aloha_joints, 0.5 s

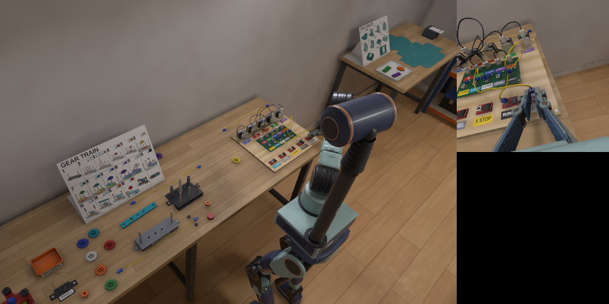R joints 55 60 -22 87 86 58 -132, 413 -507 61, 69 4 -72, 4 -100 -1, 11. Torso joints 393. Base. Camera -339 941 1384, 49 -51 -71, -65 -76 9
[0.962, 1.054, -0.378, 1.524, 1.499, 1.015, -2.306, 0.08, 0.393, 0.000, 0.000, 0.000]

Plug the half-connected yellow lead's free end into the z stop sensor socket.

[0.958, 1.074, -0.377, 1.512, 1.499, 1.001, -2.302, 0.00, 0.393, 0.000, 0.000, 0.000]
